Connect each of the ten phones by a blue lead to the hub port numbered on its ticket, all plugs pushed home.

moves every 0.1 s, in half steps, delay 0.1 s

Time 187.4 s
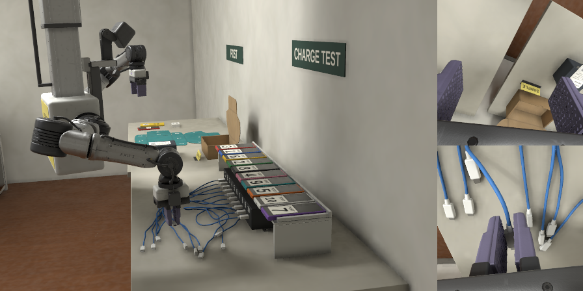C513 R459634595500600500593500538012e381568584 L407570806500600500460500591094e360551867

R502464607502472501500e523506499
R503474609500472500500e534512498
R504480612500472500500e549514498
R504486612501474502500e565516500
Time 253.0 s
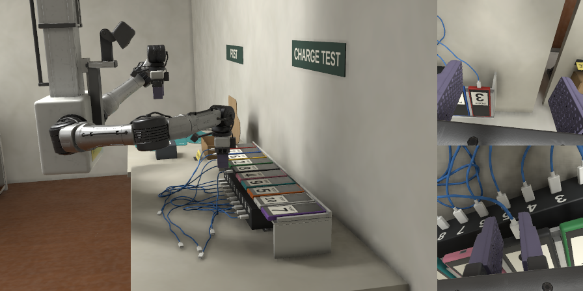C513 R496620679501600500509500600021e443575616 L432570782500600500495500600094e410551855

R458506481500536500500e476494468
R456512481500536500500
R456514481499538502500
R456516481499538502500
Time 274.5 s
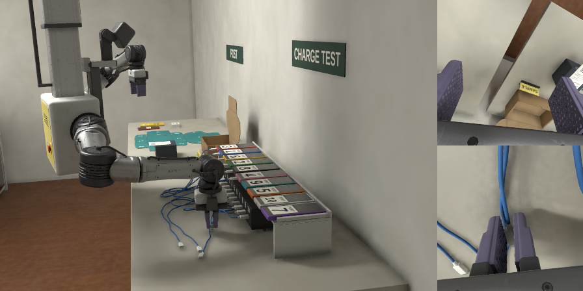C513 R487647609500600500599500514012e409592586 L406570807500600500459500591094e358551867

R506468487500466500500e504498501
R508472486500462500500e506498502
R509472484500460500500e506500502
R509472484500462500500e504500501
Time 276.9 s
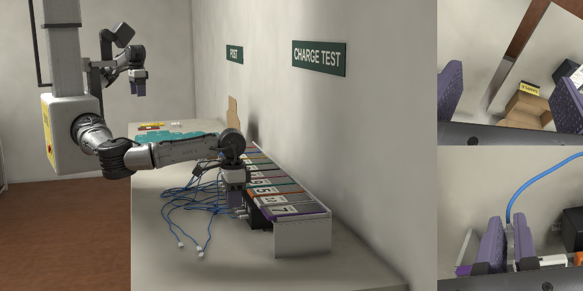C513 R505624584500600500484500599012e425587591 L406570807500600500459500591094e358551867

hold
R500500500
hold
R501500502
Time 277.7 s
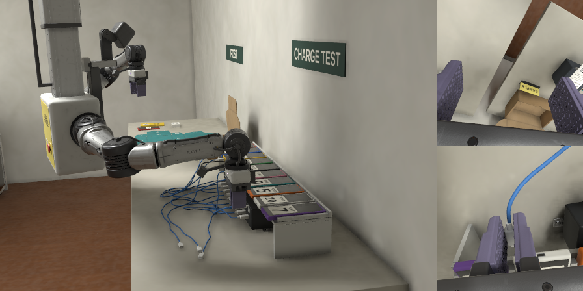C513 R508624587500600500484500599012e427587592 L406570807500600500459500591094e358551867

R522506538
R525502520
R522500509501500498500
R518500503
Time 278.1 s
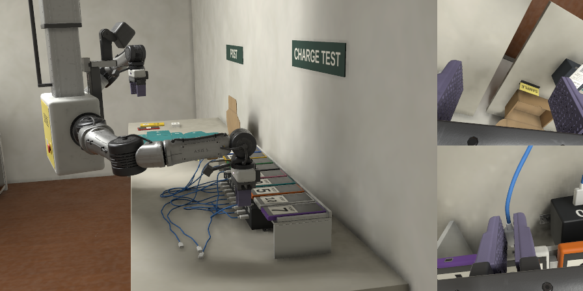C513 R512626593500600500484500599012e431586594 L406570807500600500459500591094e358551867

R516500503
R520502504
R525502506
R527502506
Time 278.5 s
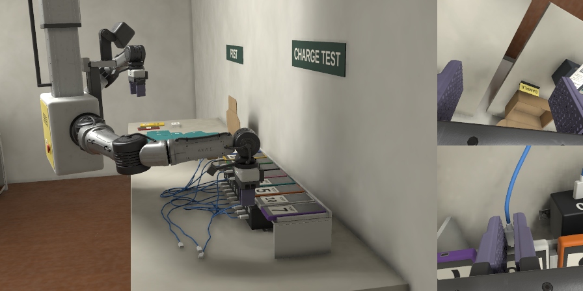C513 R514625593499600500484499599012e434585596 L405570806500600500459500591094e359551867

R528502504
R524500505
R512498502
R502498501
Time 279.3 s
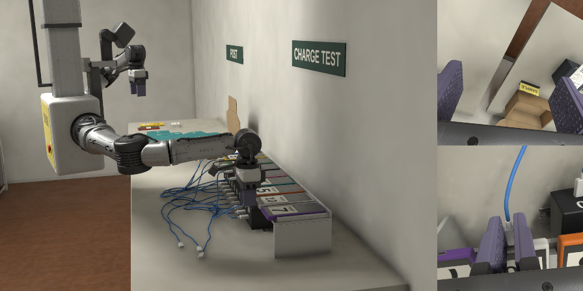C513 R515626594500600500484500599012e433586596 L406570807500600500459500591094e358551867

R508498502
R512498502
R516498503
R520498504
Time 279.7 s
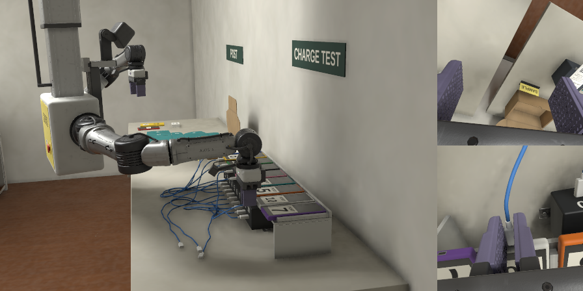C513 R515626594499600500484500599012e434586596 L405570807500600500459500591094e359551867

R525498506
R528498504
R525498506
R522498504
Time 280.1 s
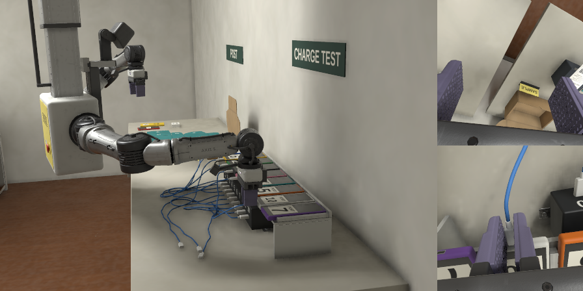C513 R515626594498600500484499599012e436585597 L405570807500600500459500591094e359551867

R510498503
R498498501
R496498501
hold
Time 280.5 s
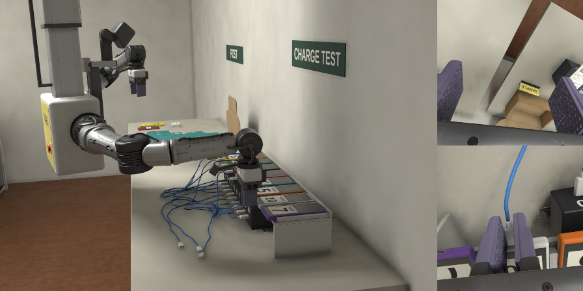C513 R515626594500600500484500599012e434586596 L406570807500600500459500591094e358551867

hold
R499500502500498500510
R500500500500498500509
hold
hold
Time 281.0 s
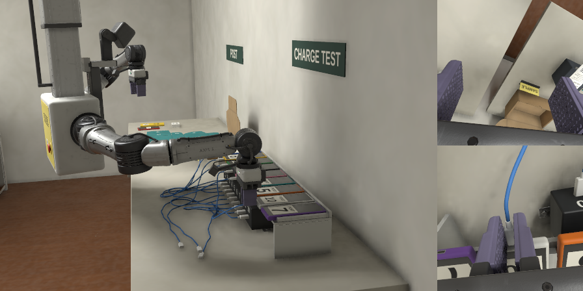C513 R515626594500600500484500599013e433586596 L406570807500600500459500591094e358551867

hold
hold
R498498499500504500500
R496492501500508500500
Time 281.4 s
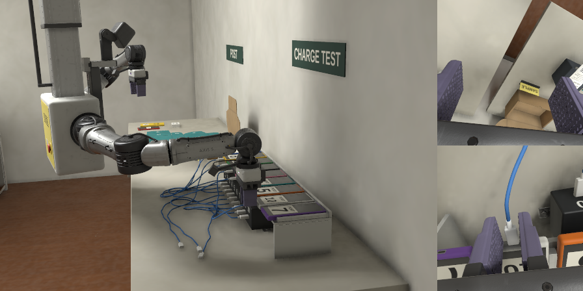C513 R515626594500600500484500599021e433586596 L406570807500600500459500591094e358551867

R494486500500514500500
R494480498502522501500
R491478495501530502500
R487478494501536502500
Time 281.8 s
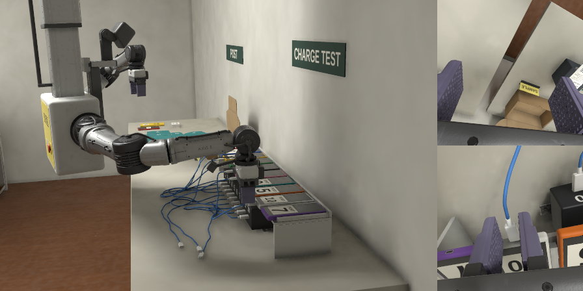C513 R514622594500600501497499600021e432585595 L406570807500600500459500591094e358551867

R483482493502538501500
R480490490501538502500
R479498487501538502500
R477506487501538502500
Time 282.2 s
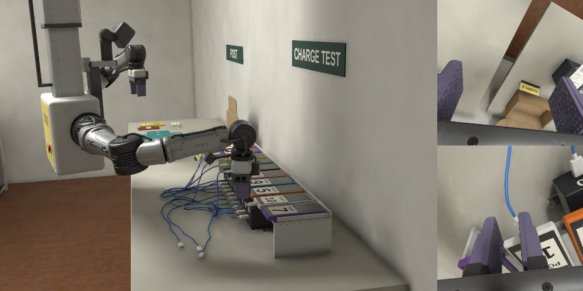C513 R510619592499600502525499597021e429586593 L406570807500600500459500591094e358551867

R474512484501538502500
R474514482504538501500
R475516480504538501500
R475518480501538502500
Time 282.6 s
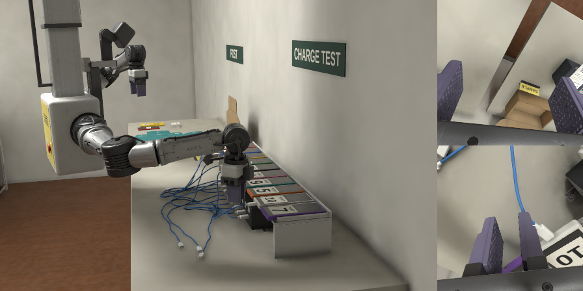C513 R504622588498600504552497585021e424586591 L406570807500600500459500591094e358551867

R472518481501538502500
R472516481502538501500
R475516480502538501500
R475516480501538502500e475508493
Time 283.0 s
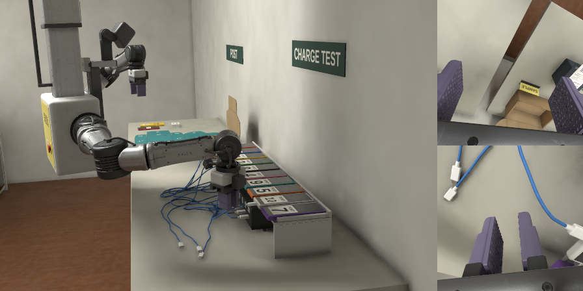C513 R499625584499600506574497567021e417587588 L406570807500600500459500591094e358551867

R474516482501538502500e475510493
R474516482501538502500e475508494
R474516482502538501500
R474518482502538501500
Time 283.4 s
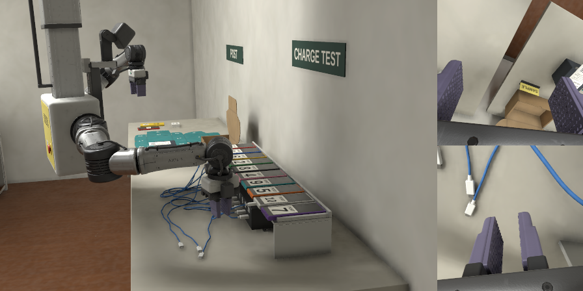C513 R493629580499600507590498543021e412589586 L406570807500600500459500591094e358551867

R473518479501538502500
R475516480501538502500
R474516482502538501500
R474516482502538501500
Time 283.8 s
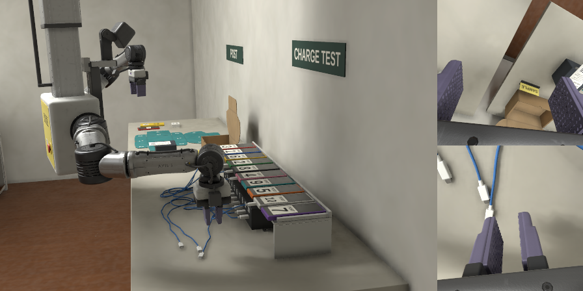C513 R487633576500600509599499515021e406589585 L406570807500600500459500591094e358551867

R476516482501536502500
R478514483501532502500
R483510487502524501500e484512497
R488508490502518501500e488510498
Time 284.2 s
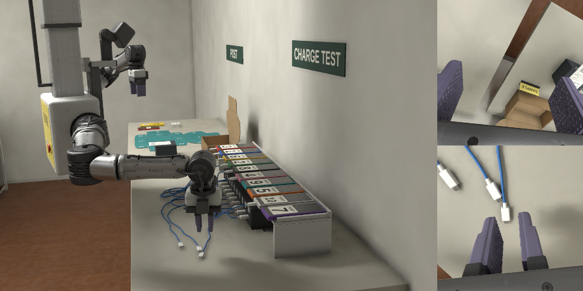C513 R482636572501600510599500489021e401590584 L406570807500600500459500591094e358551867

R493504496500510500500
R497502497500504500500
hold
R500500500
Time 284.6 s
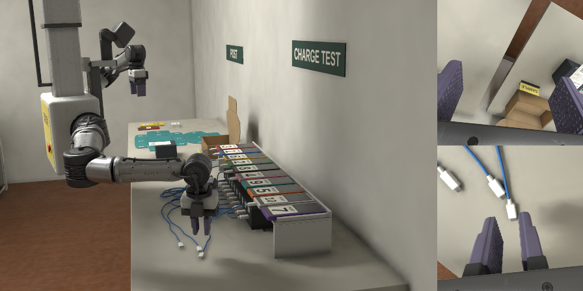C513 R481637571502599510598500482021e400591584 L406570807500600500459500591094e358551867

hold
R501506498
R499520496
R498538491
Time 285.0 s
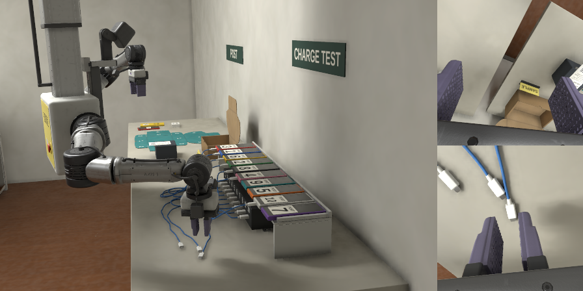C513 R481639570502599510598500483021e400591584 L406570807500600500459500591094e358551867

R498554485
R498554485500498500500
R498544491
R501532498
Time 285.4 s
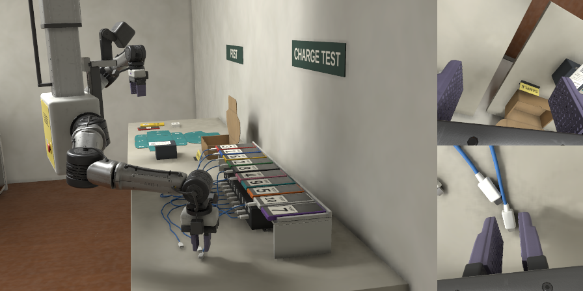C513 R481649568502599510599500483021e402591584 L406570807500600500459500591094e358551867

R501524504
R501514511
R504506516
R503500518
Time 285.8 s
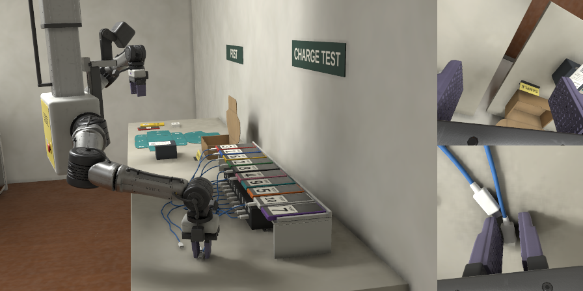C513 R481653570502599510599500483021e402591584 L406570807500600500459500591094e358551867

R503500520
R502500515
hold
R499500498
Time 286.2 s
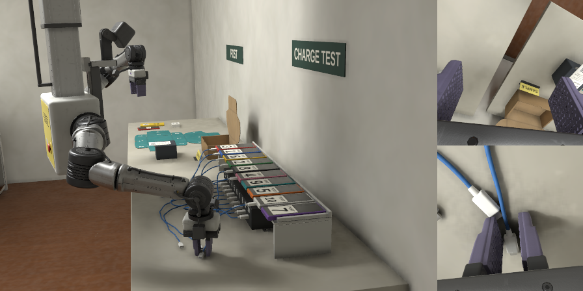C513 R481653573502599510599500483021e402591584 L406570807500600500459500591094e358551867

R495500488
R494500486
hold
hold
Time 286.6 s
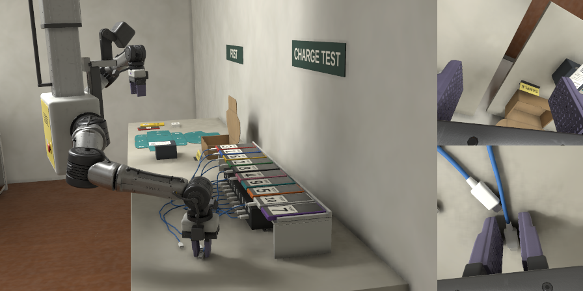C513 R481653571502599510599500483021e402591584 L406570807500600500459500591094e358551867

hold
R500500500500500500479
hold
hold
hold
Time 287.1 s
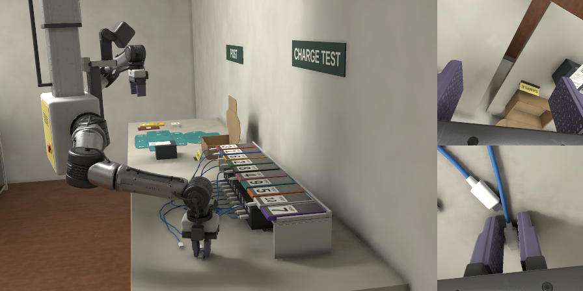C513 R481653571502599510599500483013e402591584 L406570807500600500459500591094e358551867

hold
hold
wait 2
R498486499
R498472501500498500500e490506499
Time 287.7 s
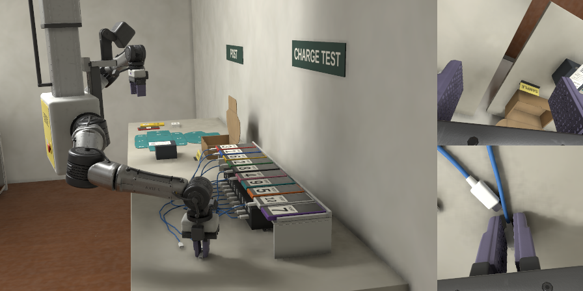C513 R480652571502599510599500483012e401591584 L406570807500600500459500591094e358551867

R496460505500492500500
R497456512500482500500
R499456516500472500500
R500456521500466500500
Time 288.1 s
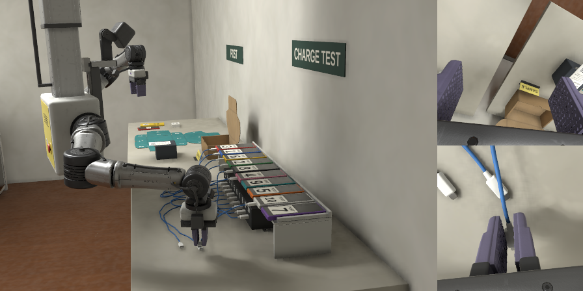C513 R480643573501599510600500496012e399591584 L406570807500600500459500591094e358551867

R499456523500464500500
R499458525499462502500
R500462527499462502500
R503464532500462500500
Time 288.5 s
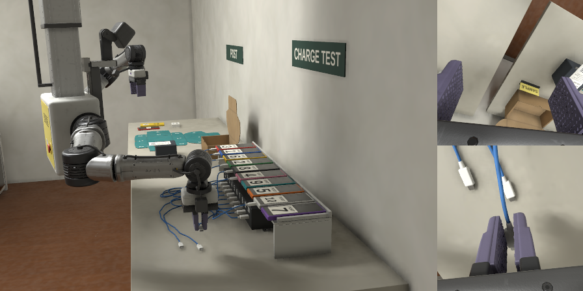C513 R480633578497600509597500524012e400589584 L406570807500600500459500591094e358551867

R504468537502462501500
R505474539502462501500
R507478540500462500500e510504503
R506484537500462500500e514504502
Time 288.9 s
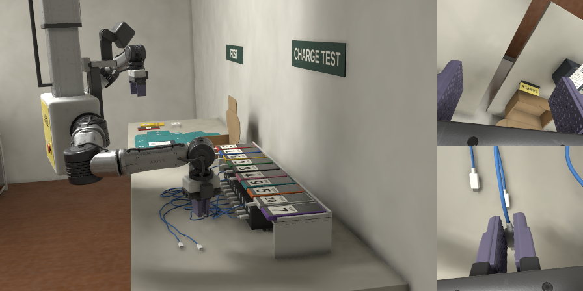C513 R481627586495599509586500551012e402589584 L406570807500600500459500591094e358551867

R506486537500462500500e514498502
R505488539500462500500e516498503
R506490542500462500500e518498503
R507492546500462500500e520498504
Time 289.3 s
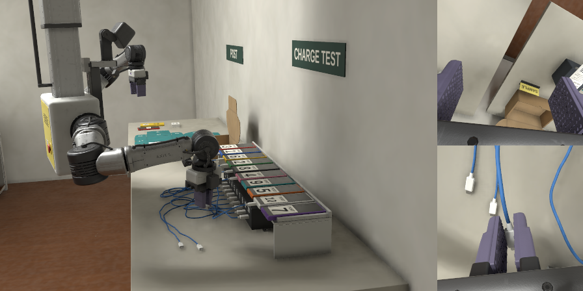C513 R482625595493600507568500573012e405589584 L406570807500600500459500591094e358551867

R509492547502462501500e522496504
R510494545502462501500e521500506
R508494542500462500500
R509494540500462500500
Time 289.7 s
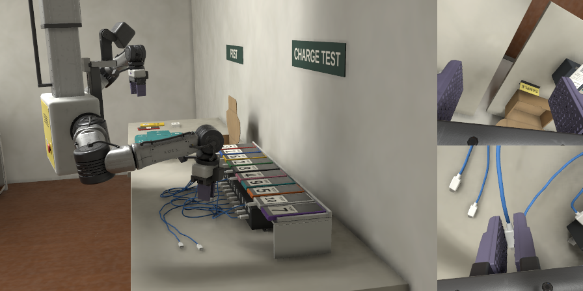C513 R484623605491599504544500590012e409589585 L406570807500600500459500591094e358551867

R512496537500464500500
R516496536500464500500
R523498540500462500500
R531498545500462500500
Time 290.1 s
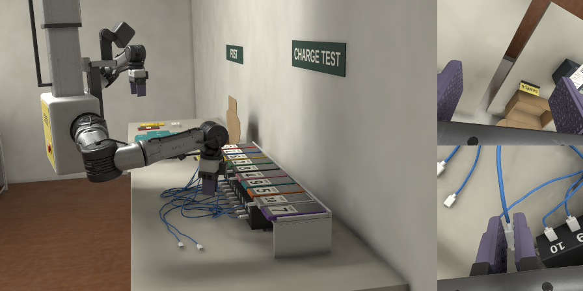C513 R487622613490599502517500599012e415587587 L406570807500600500459500591094e358551867

R536500542500462500500
R536504534500464500500
R533506529500468500500
R529504528500474500500
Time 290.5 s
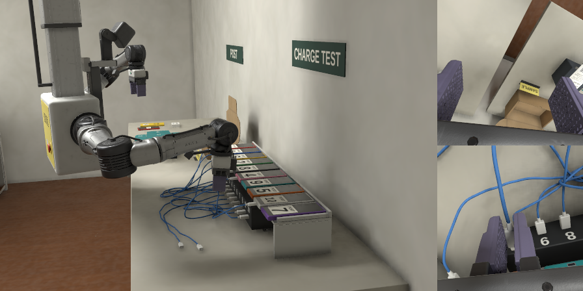C513 R495623621490599499490500600012e424586591 L406570807500600500459500591094e358551867

R525504528500486500500
R519504527
R510502515
hold
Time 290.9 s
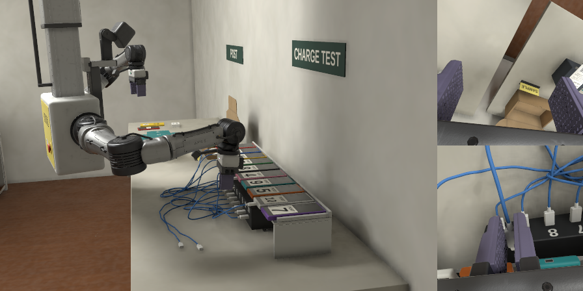C513 R499624626490599498484500599012e430586594 L406570807500600500459500591094e358551867

R501500498
hold
R501502502
R504504514
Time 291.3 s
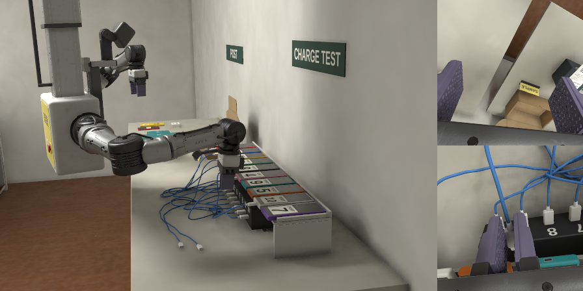C513 R499624626490599498484500599012e430586594 L406570807500600500459500591094e358551867

R508506528
R515508542500498500500
R519510547
R523506536
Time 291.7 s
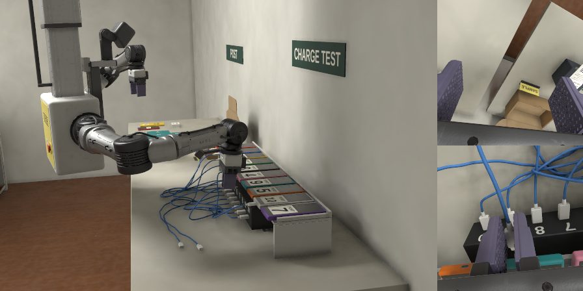C513 R502626634490599498483500599012e435586597 L406570807500600500459500591094e358551867

R523502519
R522500509
R520500504
R518502503
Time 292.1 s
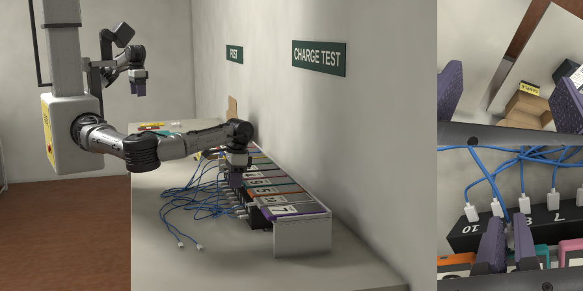C513 R506626637489599498483500599012e439586600 L406570807500600500459500591094e359551867

R522502504
R528502504
R530502505
R526502504
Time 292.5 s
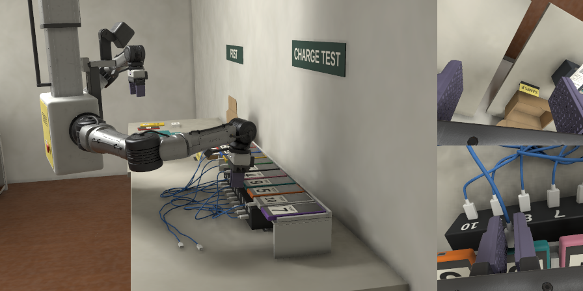C513 R508626637487599498483500599012e442585601 L405570806500600500459500591094e358551867

hold
R512500502
R502500501
R500500500
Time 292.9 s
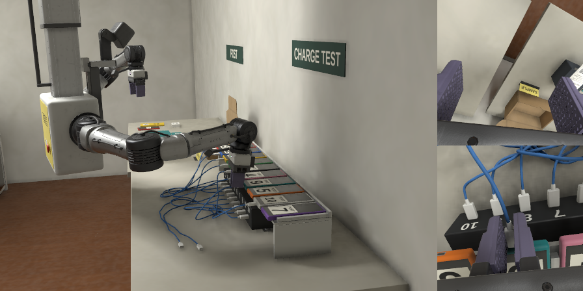C513 R508626637488599498484500599012e441586601 L406570807500600500459500591094e358551867

hold
hold
R501500502501500498510
R501500502501500498509
hold
